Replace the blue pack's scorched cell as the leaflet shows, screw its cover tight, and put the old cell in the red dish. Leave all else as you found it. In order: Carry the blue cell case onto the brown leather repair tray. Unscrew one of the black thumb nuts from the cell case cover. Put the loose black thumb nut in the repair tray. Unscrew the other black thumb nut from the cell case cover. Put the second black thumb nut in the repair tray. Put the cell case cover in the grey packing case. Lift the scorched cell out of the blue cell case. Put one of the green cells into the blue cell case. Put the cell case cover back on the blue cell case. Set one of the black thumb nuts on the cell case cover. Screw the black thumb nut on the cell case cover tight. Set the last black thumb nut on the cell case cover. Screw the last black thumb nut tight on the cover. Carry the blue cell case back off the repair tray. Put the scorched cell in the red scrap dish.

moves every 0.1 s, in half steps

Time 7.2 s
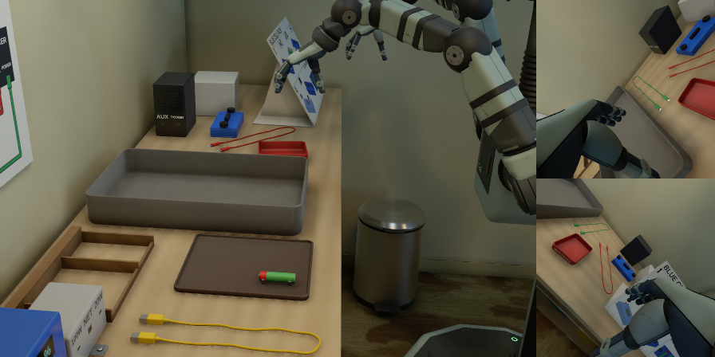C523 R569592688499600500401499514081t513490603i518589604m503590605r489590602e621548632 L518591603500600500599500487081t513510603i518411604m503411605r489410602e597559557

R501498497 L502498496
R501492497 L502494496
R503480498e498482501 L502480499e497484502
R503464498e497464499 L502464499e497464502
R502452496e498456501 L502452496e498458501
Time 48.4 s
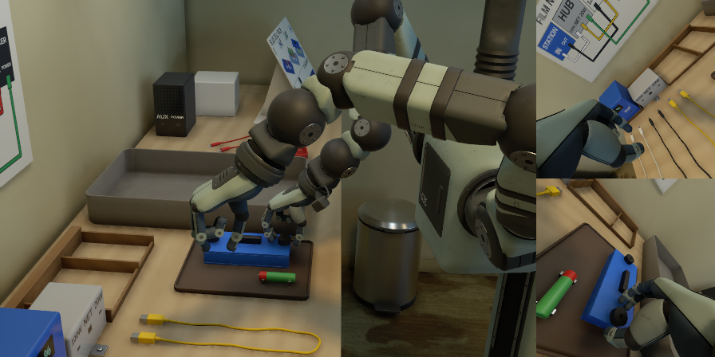C523 R507639511500600500414500551036t513515604i520563605m505564605r492533556e547539535 L482596430500600500600500505011t513477604i513444605m505463562r492466556e568545403

R503500501500558500500t500500501i500499500m500499500r500501500
Rt500504500i500497500m500497500r500500499
Rt500499500i500500501m500499500r500500501
hold
R501500502t500501500i500498500m500499500
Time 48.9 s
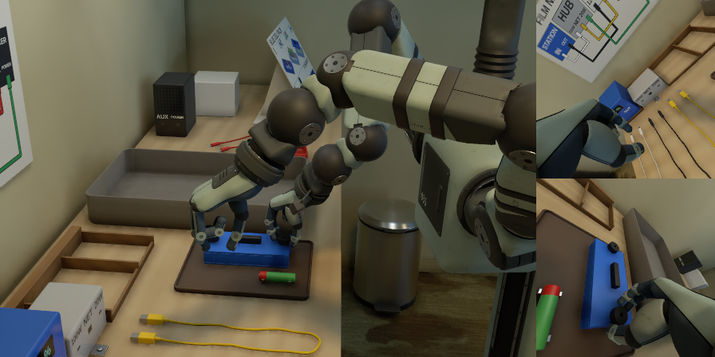C523 R507640511500600500430500571031t513518604i520561606m505561605r492534556e546542530 L482596430500600500600500505011t513477604i513444605m505463562r492466556e568545403

Rt500504500i500494499m500496500
Ri500493499
Rt500504500m500496500
Rt499500500i499500500m501500500r500500499
Rt500504499i499499500m500498499
Rt500508498i499497499m500496499r500500497
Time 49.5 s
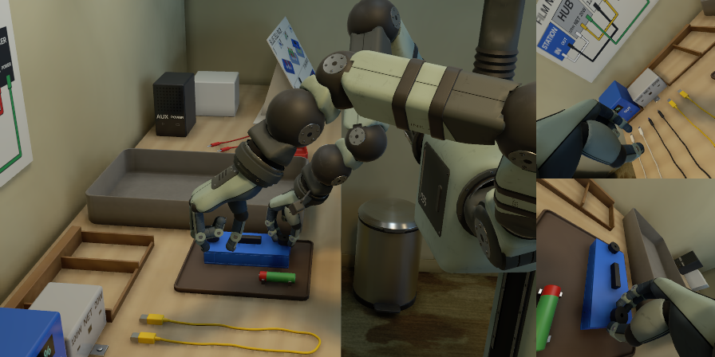C523 R507640511500600500430500571021t513523604i519556605m505558605r492534555e546542530 L482596430500600500600500505011t513477604i513444605m505463562r492466556e568545403

Rt501512497i500495499m500494498
hold
Rt501511497i499494499m500493498r500500498
R501498502500490500500i499494498r500500498
R501498502500452500500i499493498r500500498
R503500503500412500500r500500498e500480562
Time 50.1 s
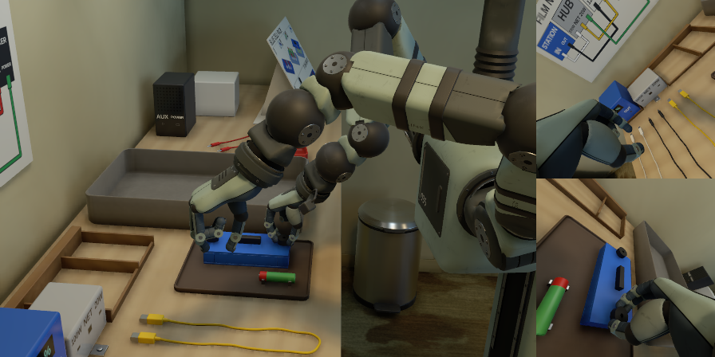C523 R507640511501600500414500551017t514525604i520554605m505556605r492534551e546540533 L482596430500600500600500505011t513477604i513444605m505463562r492466556e568545403

R506500504498396501500t500512497i499494499r500500498
R505500502497396499500
R503500503499402498500r500501498
R503502503500408500500
R505502502500412500500t499509497i500495498m500495498r500501498e467548643
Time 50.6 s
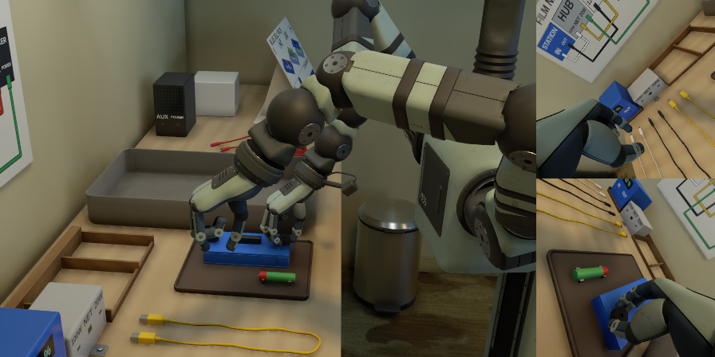C523 R508639511500600500408500461017t514525604i519554605m505556605r492535548e541540563 L482596430500600500600500505011t513477604i513444605m505463562r492466556e568546403

R506502504500414500500t499508498i500496499m500496499
R504502505499412498500t499507498i500497499r500501499
R504502505499404498500t499508498i499496499
R504502505499398498500m500495498
R502502506500396500500
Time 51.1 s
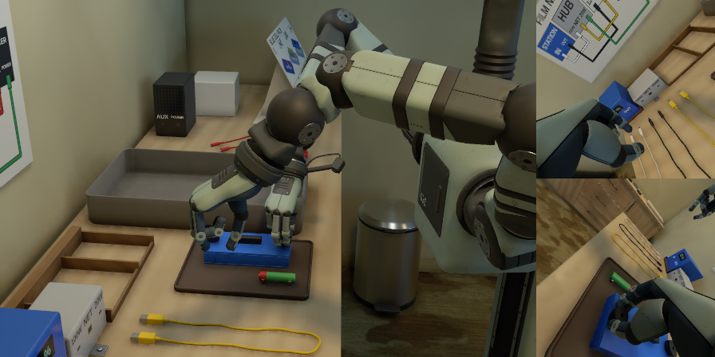C523 R508639512500600500472501404017t513525604i520554605m506556605r492536547e537556592 L482596430500600500600500505011t513477604i513444605m505463562r492466556e568546403

R501502504500394500500
R501500504499392498500t500509498
R500500504499392498500
R500500504500394500500t500510497i500495498m499494498
R501500502500394500500
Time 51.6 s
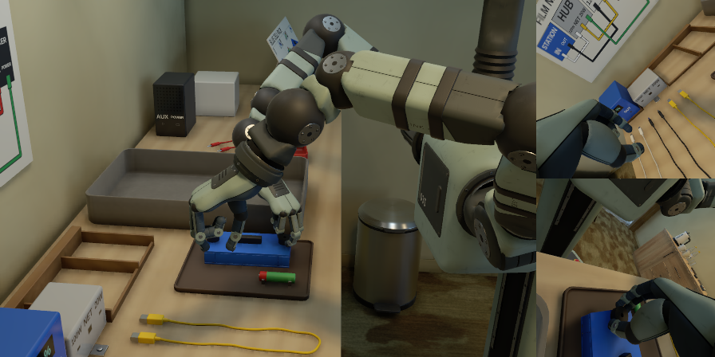C523 R508640512499600500567500425017t513526604i520554605m505556605r492536547e529557581 L482596430500600500600500505011t513477604i513444605m505463562r492466556e568546403

R500498500502394499500t499508497
R500498500502394499500t499509497i499495499
R500498500500394500500t499511497
R500498500500402500500t500508498i499496499m500496499
R500498500500438500500t500502500i500499500m500499500
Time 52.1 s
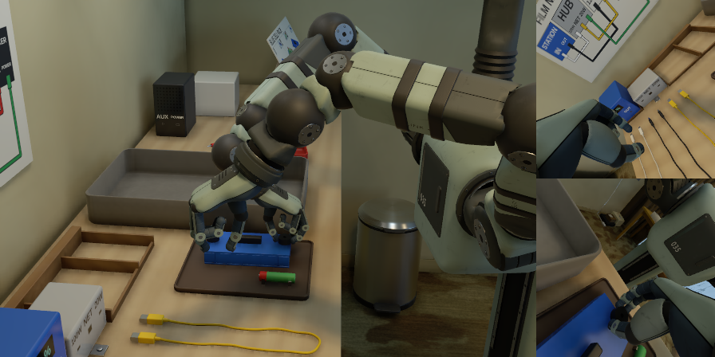C523 R507640512500600500599500511017t514525604i520554605m505556605r492536547e530551546 L482596430500600500600500505011t513477604i513444605m505463562r492466556e569546403

R501498502500486500500t500499500i501500500m500501500
R501500504501544502500i500501500
R504500505501588502500t500499500m500501500e478512605
R504500505500604500500t500499500i500502500m500501500
R504500500500606500500t500497500i500504500m500503500
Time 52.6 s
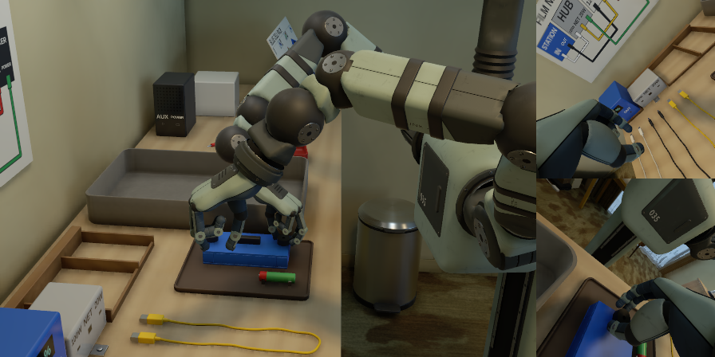C523 R507640512500600501588501452022t513523604i520556605m505559605r492536547e528552561 L482596431500600500600500505011t513477604i513444605m505463562r492466556e568545403

R506500498500606500500t500492500i500508500m500507499r500499503
R506500498500608500500i500507500m500507499r500499504
R504498500500608500500t499494500i500506500m501504500r500499504e531512591
R504498499500606500500r500499505
R501500497501606502500r500499504
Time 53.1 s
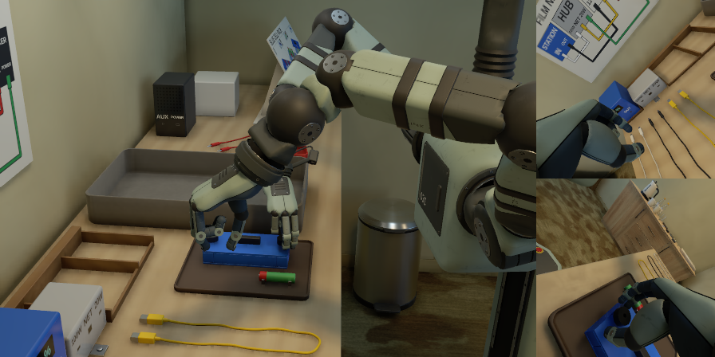C523 R508640512501600501504501400037t513515604i520564605m505566605r492534553e535555588 L482596430500600500600500505011t513477604i513444605m505463562r492466556e568545403

R501500497501606502500t500499500m500499500r500499503
R501498497500606500500
R501498497500606500500r500500501e509462451
R499498498501598502500
R499498498501590502500
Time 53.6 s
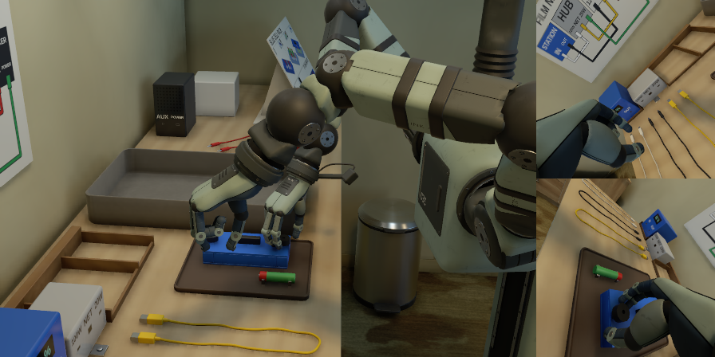C523 R508640512501600500420501440038t513515604i520565605m505565605r492534555e540546580 L482596430500600500600500505011t513477604i513444605m505463562r492466556e568545403

R499498496501588502500
R499498498501590502500e527462357
R499498498498594501500
R500498500498600501500
R500498500501606502500t500502500i500498500m500498500e511514395
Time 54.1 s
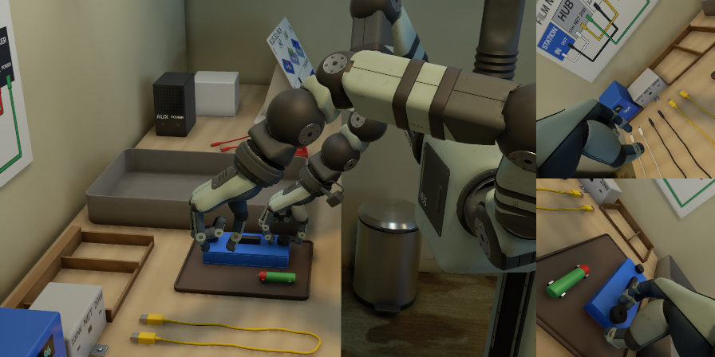C523 R507640511501600500403500525037t513515604i520565605m505565605r492534555e548536543 L482596430500600500600500505011t513477604i513444605m505463562r492466556e568545403

R500498500501608502500i500499500m500499500e476534426
R501500502498594501500t500506500i499497500m500497500r500500499
R501502502500552500500t500501500i500499500m500499500r500500501e481522473
R503500503500516500500t500502500i500499500m500499500r500499500
Rt500498500r500500501
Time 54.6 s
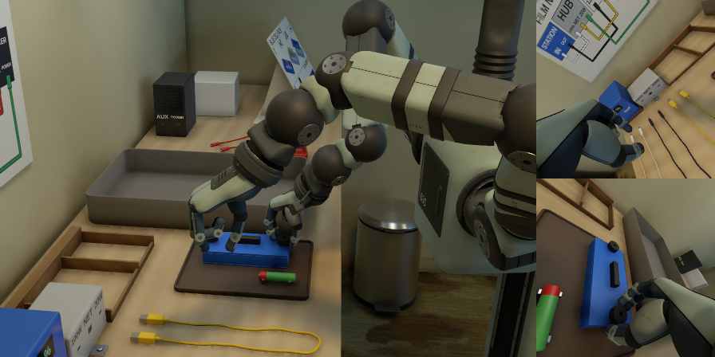C523 R507640511500600499430500572032t513518604i520562605m505562605r492534555e544543532 L482596430500600500600500505011t513477604i513444605m505463562r492466556e568545403

Rt500499500m500499500
R500498500t500501500i500498500m500498500
R499500498t500501500i499500500m500500501
R501500497t500506500i500498500m500498500r500500499
Rt500501500
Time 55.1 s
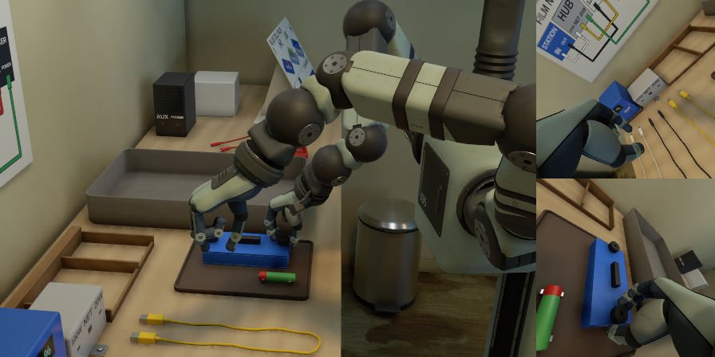C523 R507640510500600500430500572028t513520604i520561605m505561605r492534555e544543531 L482596430500600500600500505011t513477604i513444605m505463562r492466556e568545403

Rt500503500i500496500m500495500
Rt500503500i500496500m500495500
Ri500496500m500495500
Rt500501500i500499500m500499499
Rt500505499i500498500m500498499r500500499
Rt501510497i499496499m500495498r500500497
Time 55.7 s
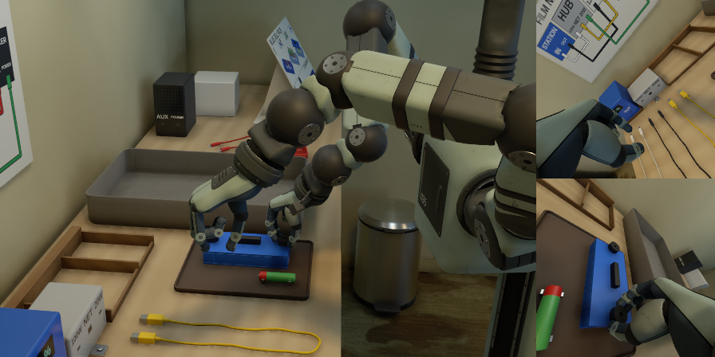C523 R507640510500600500430500571021t513524604i520557605m505557605r492534554e544543531 L482596430500600500600500505011t513477604i513444605m505463562r492466556e568545403

R503498501500486500500t501511497i499495499
R503498501500444500500t501512497i499493498m500492498
R503498503500406500500t500511497r500500498
R504498505500390500500r500500498
R505500502500392500500r500500498e479496617
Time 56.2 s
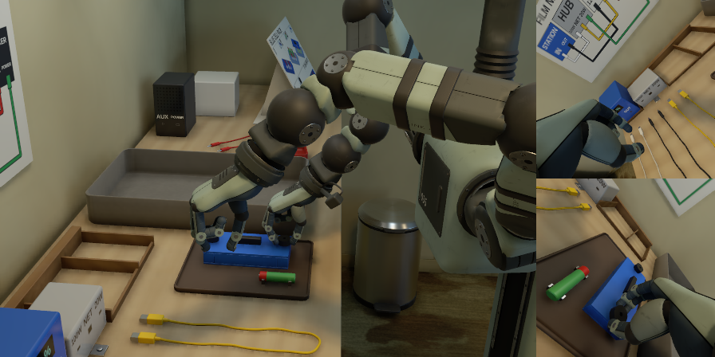C523 R508640510500600501400500508018t514525604i520556605m506556605r492534551e545538544 L482596430500600500600500505011t513477604i513444605m505463562r492466556e568545403

R505500502498402501500r500500498
R503500503499408498500
R505500502500410500500r500501498
R506498504500412500500
R504498505500412500500
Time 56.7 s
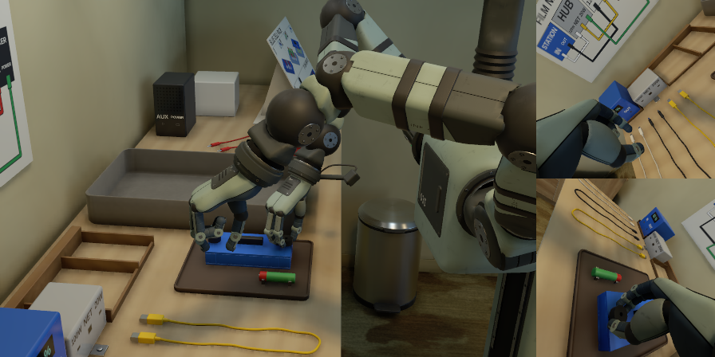C523 R508639511500600500429501430018t514525604i520555605m506556605r492535548e538548581 L482596430500600500600500505011t513477604i513444605m505463562r492466556e568546403

R501500504500408500500
R501498504498402501500t498511497r500501499e486558559
R502498506498394501500
R500498504498390501500
R499498503500390500500
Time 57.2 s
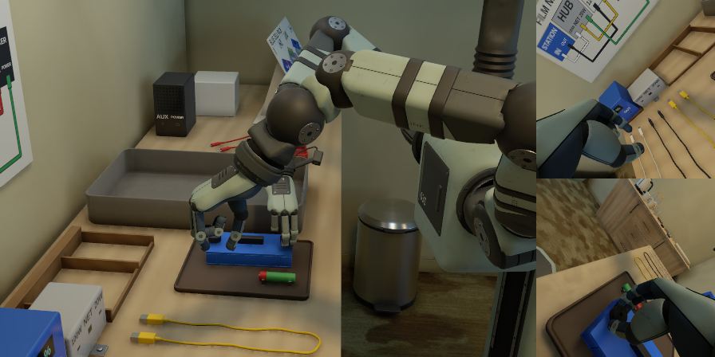C523 R508639512500600500518500402018t513525604i520555605m506556605r492536547e534560593 L482596431500600500600500505011t513477604i513444605m505463562r492466556e568545403

R499496503500390500500
R499496503500388500500
R500496500500388500500
R499498498500390500500
R499498498500390500500
